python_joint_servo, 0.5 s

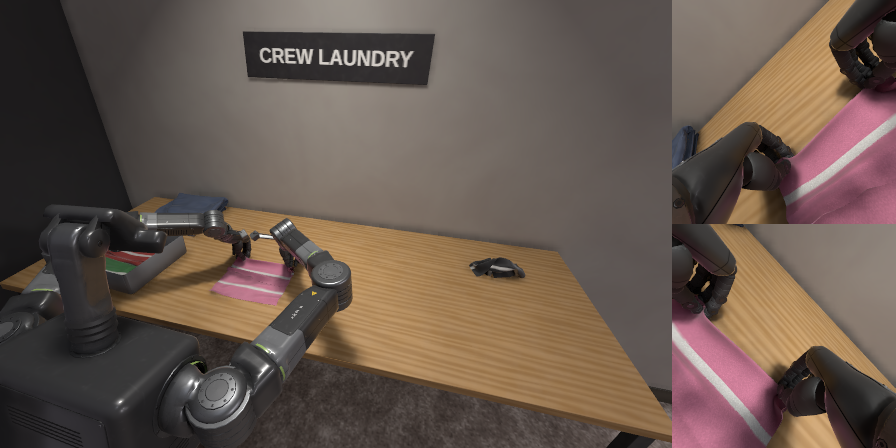R joints 106 20 -95 70 -107 60 -138, 686 -62 25, -5 -1 -100, 97 24 -5, 0, tips 16 50 120, 16 59 126, 5 49 122, -13 50 122, -28 52 109. L joints 116 26 -111 79 78 -55 54, 672 118 24, -5 0 -100, -99 10 5, 0, tips 16 -51 120, 25 -58 127, 3 -56 126, -13 -48 122, -28 -51 109. Torso joints 153. Base. Camera -155 -466 733, 84 22 -50, 27 -96 2
right.servo_j([1.852, 0.352, -1.667, 1.225, -1.872, 1.056, -2.408])
right.gripper.move(0.000)
right.move_thumb(0.016, 0.050, 0.120)
right.move_index(0.016, 0.059, 0.126)
right.move_middle(0.005, 0.049, 0.122)
right.move_ring(-0.013, 0.050, 0.122)
right.move_little(-0.028, 0.052, 0.109)
left.servo_j([2.024, 0.461, -1.943, 1.376, 1.357, -0.957, 0.943])
left.gripper.move(0.000)
left.move_thumb(0.016, -0.051, 0.120)
left.move_index(0.025, -0.058, 0.127)
left.move_middle(0.003, -0.056, 0.126)
left.move_ring(-0.013, -0.048, 0.122)
left.move_little(-0.028, -0.051, 0.109)
torso.move(0.153)
base.move(0.000, 0.000, 0.000)

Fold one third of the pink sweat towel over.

right.servo_j([1.844, 0.338, -1.664, 1.189, -1.866, 1.045, -2.428])
right.move_thumb(0.019, 0.071, 0.108)
right.move_index(0.020, 0.037, 0.117)
right.move_middle(0.005, 0.045, 0.120)
right.move_ring(-0.013, 0.049, 0.122)
right.move_little(-0.027, 0.051, 0.109)
left.servo_j([2.026, 0.446, -1.962, 1.345, 1.374, -0.937, 0.929])
left.move_thumb(0.020, -0.073, 0.107)
left.move_index(0.019, -0.035, 0.117)
left.move_middle(0.004, -0.045, 0.120)
